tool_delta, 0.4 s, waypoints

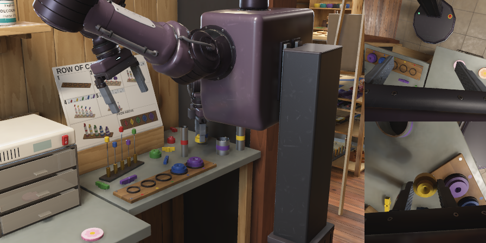R 64 560 1644, 0 100 0, 27 0 -96, 41. L -139 284 1150, 37 93 5, -54 26 -80, 110. Base. Camera 654, 0 29 96, 100 1 0

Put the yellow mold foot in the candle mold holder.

R381592495500500500490 L499501499 B500500500
